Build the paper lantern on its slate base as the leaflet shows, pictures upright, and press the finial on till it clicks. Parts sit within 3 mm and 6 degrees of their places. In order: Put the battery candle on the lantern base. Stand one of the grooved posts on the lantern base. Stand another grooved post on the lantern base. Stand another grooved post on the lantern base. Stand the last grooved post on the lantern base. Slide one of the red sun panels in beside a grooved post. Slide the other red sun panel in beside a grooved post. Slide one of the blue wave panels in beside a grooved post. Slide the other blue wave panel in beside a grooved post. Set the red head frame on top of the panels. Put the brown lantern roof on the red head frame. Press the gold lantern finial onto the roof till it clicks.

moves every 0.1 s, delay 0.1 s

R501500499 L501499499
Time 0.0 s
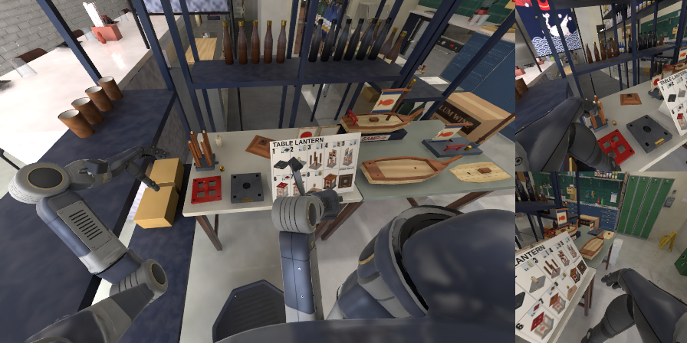C550 R546616317497587549599496513096t515488623i521606624m504606625r487607622l472604602e524621226 L427602334547586521501523403096t515512623i521394624m504394625r487393622l472396602e432623260 E485551

hold
Li501500500r500511501l500502501
Li502500500m501500500r500542494l502524507
Lm502500500r502563467l506554496
Lr503549448l507560467
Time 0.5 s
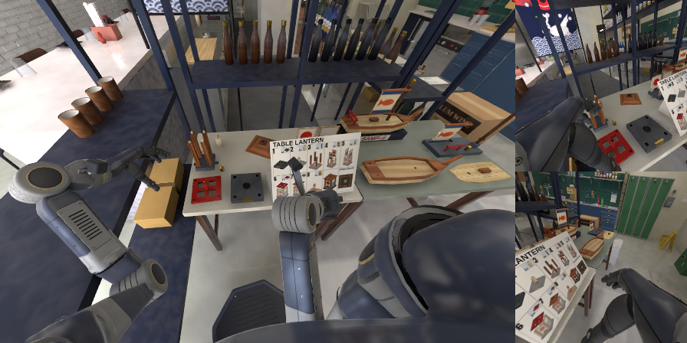C550 R546616317497587549599496513096t515488623i521606624m504606625r487607622l472604602e524621226 L427602334548586521501523403096t515512623i523395624m505394625r488440612l475426609e432623260 E485551

Li501500500l505536455
Ll501509467
Lr500500496l500499486
Lr500500498l500499496
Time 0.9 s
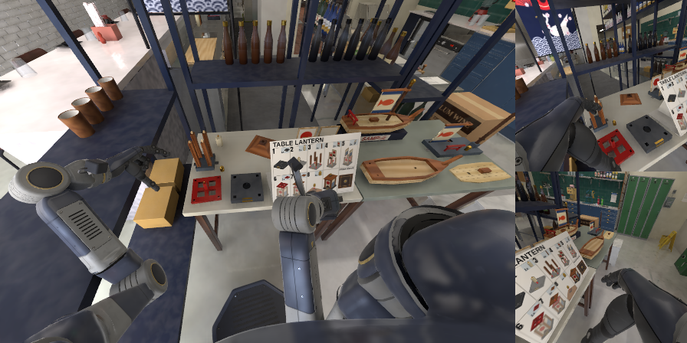C550 R546616317497587549599496513096t515488623i521606624m504606625r487607622l472604602e524621226 L427602334548586521501523403096t515512623i524395624m506394625r490461570l479462563e432623260 E485551

Lr500499496l500499497
Ri501500500r500489501l500498501
Ri502500500m501500500r500458494l502476507 Lr500500498
Rm502500500r502437467l506446496 Lr500500499
Rm502500500r503452448l507440467
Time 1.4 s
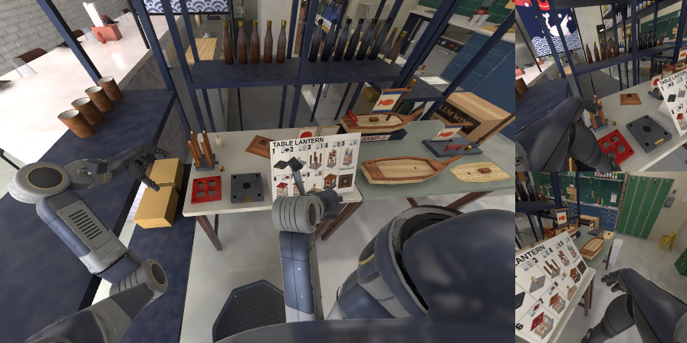C550 R546616317497587549599496513096t515488623i523605624m505606625r487574619l473587608e524621226 L427602334548586521501523403096t515512623i524395624m506394625r490460566l478461560e432623260 E485551

Ri501500500l505464455
Rl501491467
Rl500501486
Rr500500498l500501496
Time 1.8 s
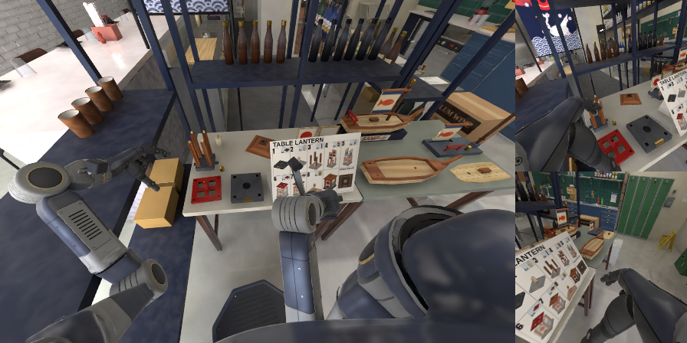C550 R546616317497587549599496513096t515488623i524605624m506606625r490540571l479538564e524621226 L427602334548586521501523403096t515512623i524395624m506394625r490460566l478461560e432623260 E485551

Rr500500496l500501497e506504504
Re515510511
Re520513515
Re522513517
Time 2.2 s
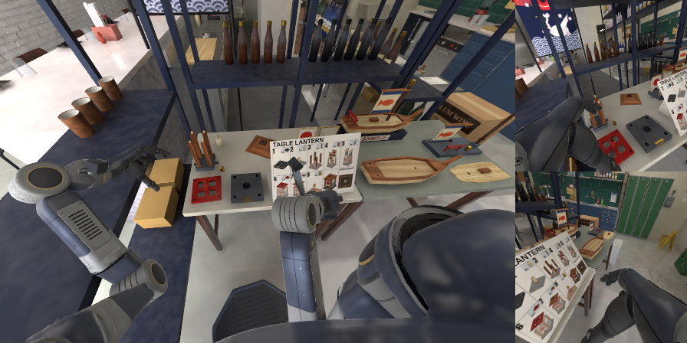C550 R546616317497587549599496513096t515488623i524605624m506606625r490540567l478539560e530625230 L427602334548586521501523403096t515512623i524395624m506394625r490460566l478461560e432623260 E485551

Re517509514
hold
hold
R500499503500495500500e495498497
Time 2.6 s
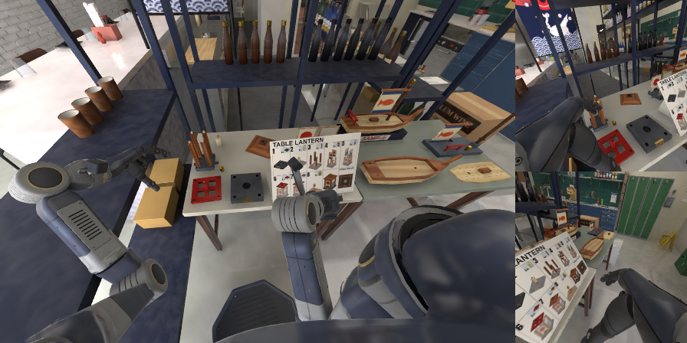C551 R546616317497587549599496513096t515488623i524605624m506606625r490540567l478539560e534627233 L427602334547586521501523403096t515512623i524395624m506394625r490460566l478461560e432623260 E485551

R499499508500490500500e492496495
R498498512500486501500e496499500
R498498514500483501500
R499498516500481500500
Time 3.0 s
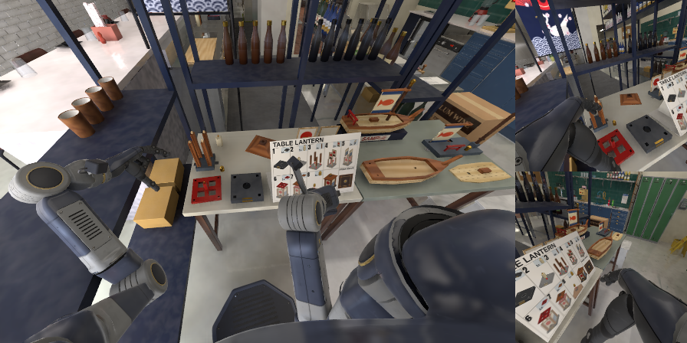C550 R545616322488587548595497530096t515488623i524605624m506606625r490540567l478539560e533627233 L427602334548586521501523403096t515512623i524395624m506394625r490460566l478461560e432623260 E485551

R498497517500481500500
R498497517500481500500
R497498516500481500500
R497498516500481501500e531509528
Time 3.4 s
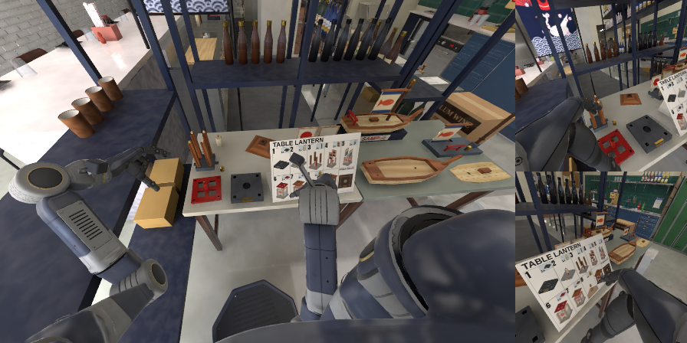C551 R543615329475587542583497556096t515488623i524605624m506606625r490540567l478539560e538630242 L427602334547586521501523403096t515512623i524395624m506394625r490460566l478461560e432623260 E485551

R497497517500481501500
R497497516500481501500
R497497515500481501500
R497495513500481501500
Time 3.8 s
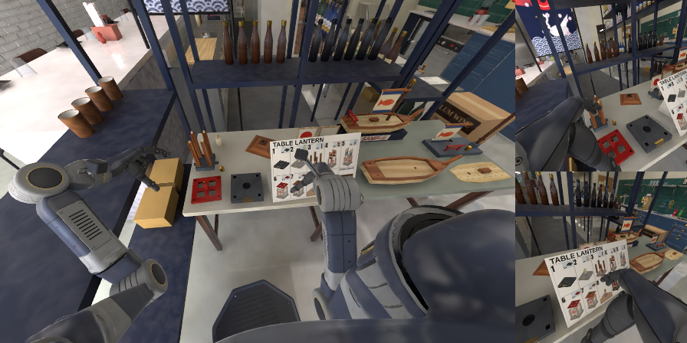C551 R541614336464587532563498578096t515488623i524605624m506606625r490540567l478539560e559632255 L427602334547586521501523403096t515512623i524395624m506394625r490460566l478461560e432623260 E485551

R497492510500481501500
R496488508500479501500e548486524
R496485506499478501500e547482524
R497483502499477501500e538481523
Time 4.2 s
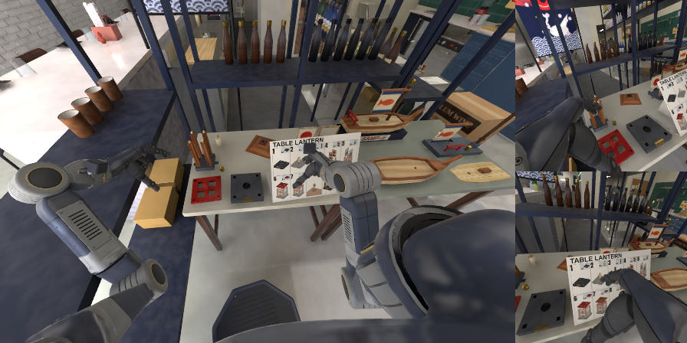C551 R539611341456587521540498591096t515488623i524605624m506606625r490540567l478539560e574628262 L427601334548586521501523403096t515512623i524395624m506394625r490460566l478461560e432623260 E485551

R496481500500477501500e531481522
R495479499500477501500e528480522
R495479499500476501500
R495479499499477501500
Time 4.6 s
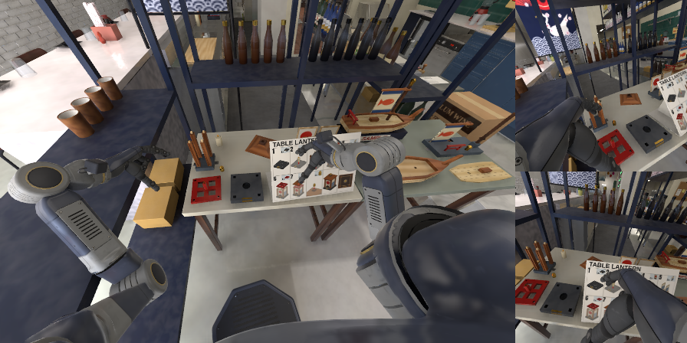C551 R537601341451587501502500600096t515488623i524605624m506606625r490540567l478539560e591617275 L427601334547586521501523403096t515512623i524395624m506394625r490460566l478461560e432623260 E485551

R495479499499477501500
R496480499500478501500
R496482499500480501500
R497487499500485501500
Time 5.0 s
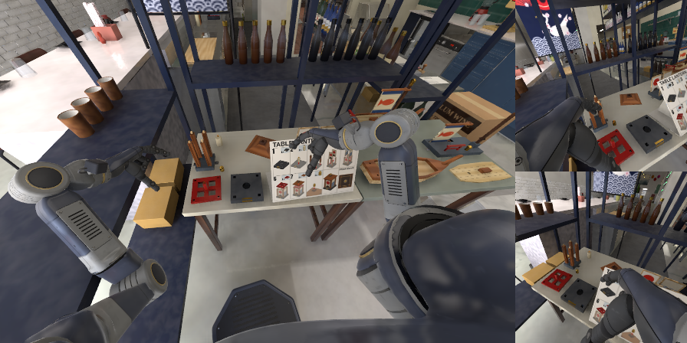C551 R535593340453587484468500595096t515488623i524605624m506606625r490540567l478539560e597608285 L427601334547586521501523403096t515512623i524395624m506394625r490460566l478461560e432623260 E485551

R498491499500491501500
R499495498500496500500
hold
hold
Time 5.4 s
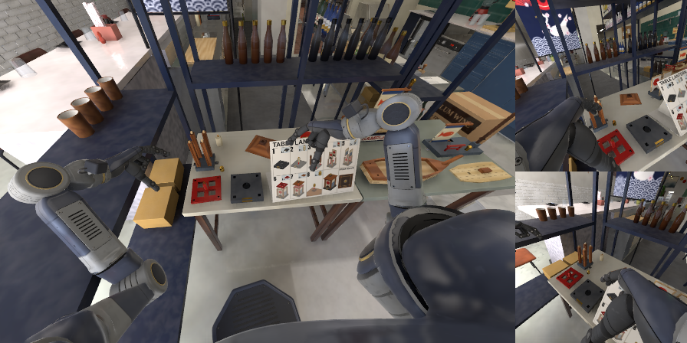C551 R535589340455587478457500590096t515488623i524605624m506606625r490540567l478539560e598606287 L427601334547586521501523403096t515512623i524395624m506394625r490460566l478461560e432623260 E485551

R499500499
hold
B504496501
B511489503
B520482505
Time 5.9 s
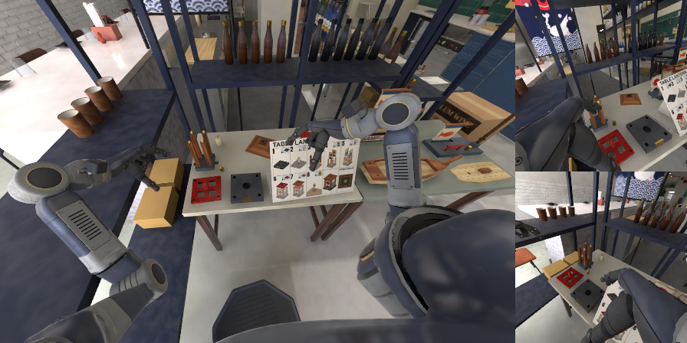C550 R535589340455587478457500590096t515488623i524605624m506606625r490540567l478539560e599606290 L427601334548585521501523403096t515512623i524395624m506394625r490460566l478461560e433623262 E485551

B527475506
B534469507
R503501502 B540464509
B544461510
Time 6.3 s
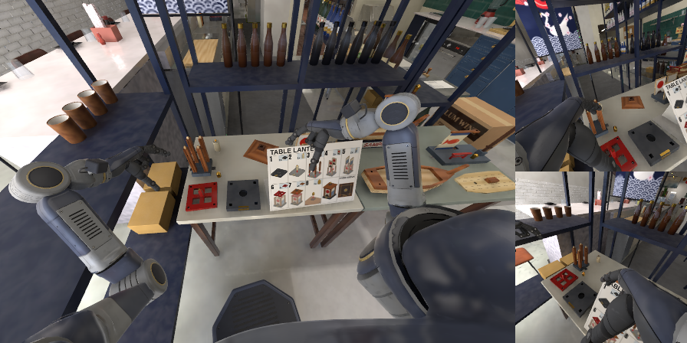C550 R535590341455587478457500590096t515488623i524605624m506606625r490540567l478539560e599606292 L427601334548586521501523403096t515512623i524395624m506394625r490460566l478461560e433623263 E485551

B546458511
B548456511
B548456511
B547458510
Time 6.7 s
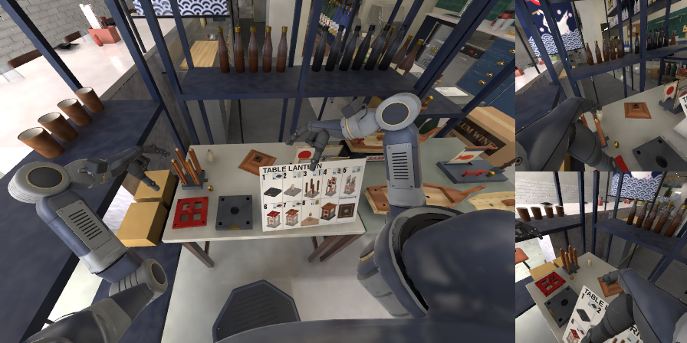C551 R535590340455587478457500590096t515488623i524605624m506606625r490540567l478539560e599606291 L427601334547586521501523403096t515512623i524395624m506394625r490460566l478461560e433623263 E485551

B544460510
B540463509
B535468508
B529474507
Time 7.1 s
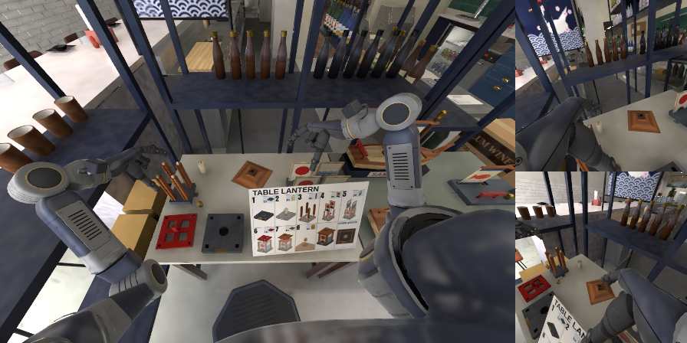C551 R535590340455586478457501590096t515488623i524605624m506606625r490540567l478539560e598606289 L427601333547586520501523403096t515512623i524395624m506394625r490460566l478461560e432623261 E485551

B522480505
B514487503
hold
hold
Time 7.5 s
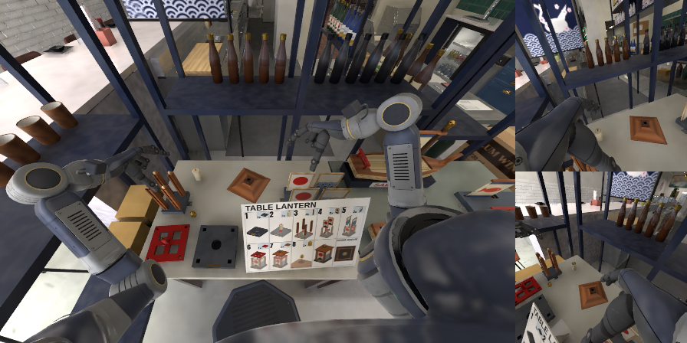C551 R534590339455586478457501590096t515488623i524605624m506606625r490540567l478539560e597606286 L427601333547586520501523403096t515512623i524395624m506394625r490460566l478461560e431623258 E485551

hold
hold
hold
hold
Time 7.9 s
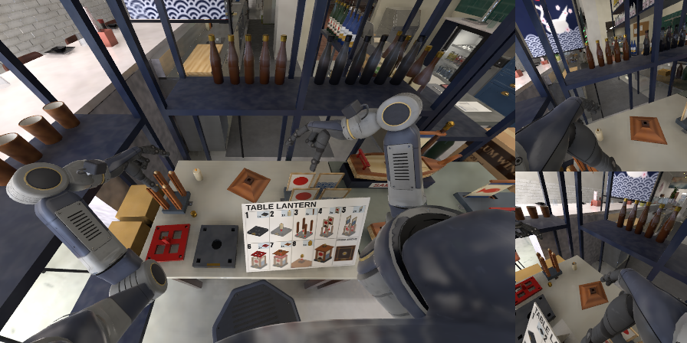C550 R535589340455587478457500590096t515488623i524605624m506606625r490540567l478539560e598606288 L427601334548585521501523403096t515512623i524395624m506394625r490460566l478461560e432623261 E485551

hold
hold
hold
hold
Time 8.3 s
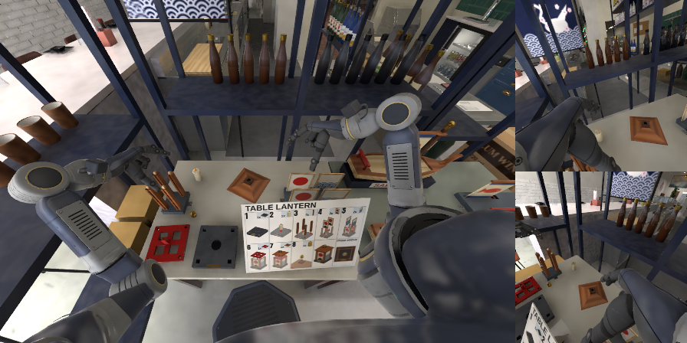C551 R535590340455587478457500590096t515488623i524605624m506606625r490540567l478539560e597606287 L427601334547586520501523403096t515512623i524395624m506394625r490460566l478461560e432623260 E485551

L501505508499501504500t500497501i500506501m500503500
L503512520499503509500t500489501i500515501m500512500
L505519531498504515500t500488501i500514500m500512500
L505524539498504519500t500488500i500511500m500512500
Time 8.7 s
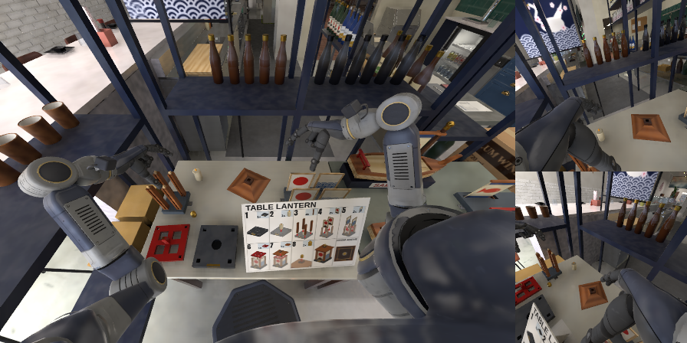C551 R535590340455587478457500590096t515488623i524605624m506606625r490540567l478539560e597606288 L427605340540590518496521402085t515505625i524406626m506402625r490460566l478461560e432622263 E485551

L506527543499505521500t500490500m500505500
L506529543499505522500t500494500m500505500
L506530542500505522500m500501500
L505532541501506522500t500491500i500505500m500505500r500499498l501500498
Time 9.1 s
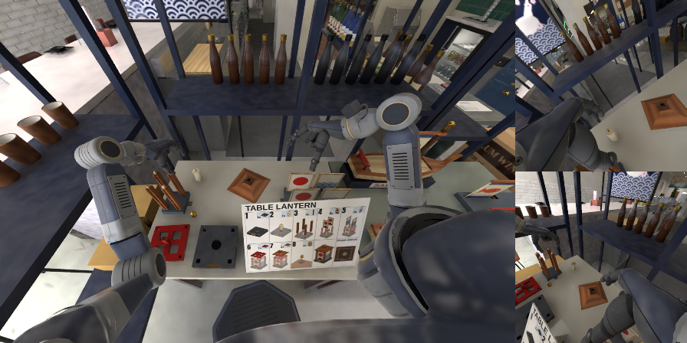C551 R535590340455587478457500590096t515488623i524605624m506606625r490540567l478539560e597606287 L429618359511599512482514403066t515493624i524414626m506411625r490460566l478461560e432618269 E485551

L505535539502506522500t500498500i500501500m500501500r500499500l501500500
L505539536502505523500t500492500i500503500m500505500r500500499l500500499
L504542531503505523500t500504500i500497500m500501500r500500501l500500501
L502545526504506522500
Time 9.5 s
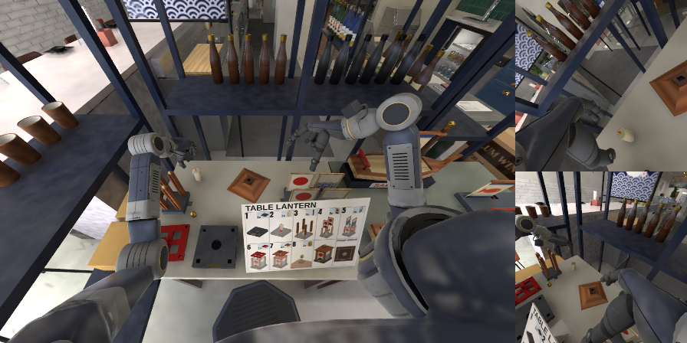C551 R535590340455587478457500590096t515488623i524605624m506606625r490540567l478539560e597606287 L430635376479597514470507405056t515487625i524417626m506414625r490460565l479461559e434615273 E485551

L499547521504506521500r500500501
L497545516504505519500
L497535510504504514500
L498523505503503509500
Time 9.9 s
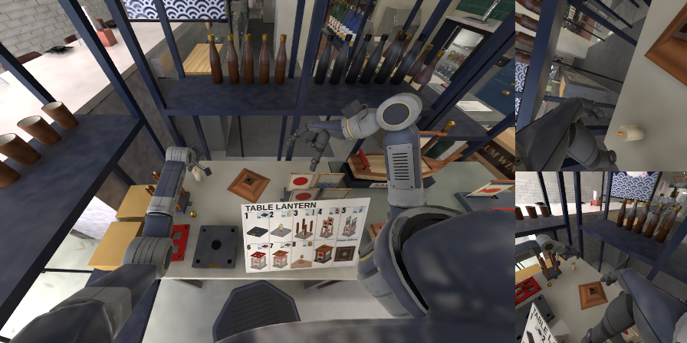C551 R535590340455587478457500590096t515488623i524605624m506606625r490540567l478539560e597606287 L428654385453586520461500408063t515492624i524414626m506414625r490460566l479461560e436615274 E485551

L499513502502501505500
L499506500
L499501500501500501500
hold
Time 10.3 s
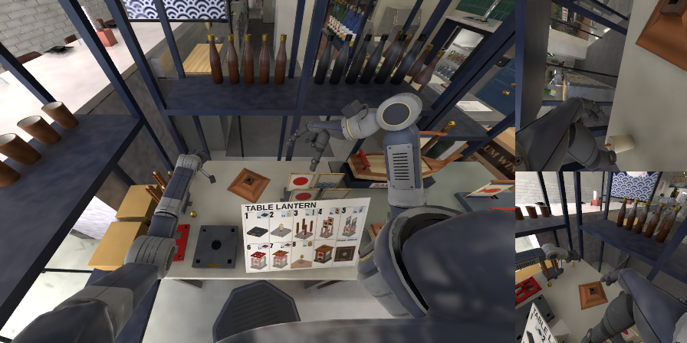C551 R535590340455587478457500590096t515488623i524605624m506606625r490540567l478539560e597606287 L428659387448582523460500408063t515492624i524414626m506414625r490460566l479461560e437615274 E485551

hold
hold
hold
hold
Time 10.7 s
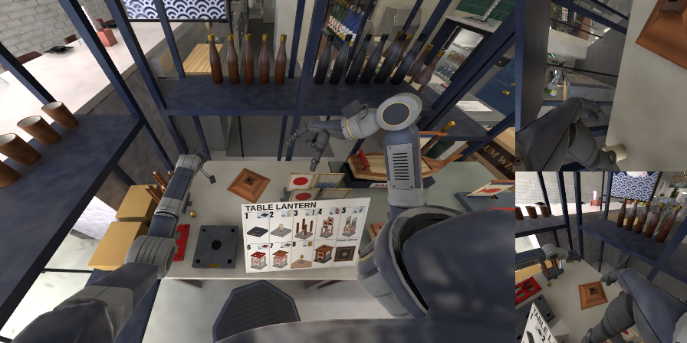C551 R535590340455587478457500590096t515488623i524605624m506606625r490540567l478539560e597606287 L428659387447582523460500409063t515492624i524414626m506414625r490460566l479461560e437615274 E485551

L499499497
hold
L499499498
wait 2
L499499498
